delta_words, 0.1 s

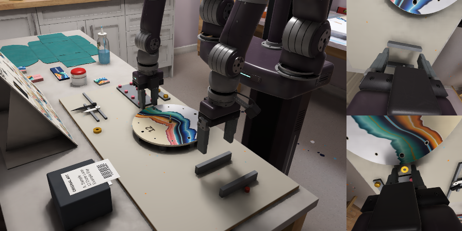R -73 526 953, 0 100 -1, -84 -1 -54, 37. L 123 468 650, -1 100 -1, 83 1 56, 80. Base. Camera 562, 1 51 86, 100 -3 0

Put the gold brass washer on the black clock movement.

R down 4 away 1 B500500500
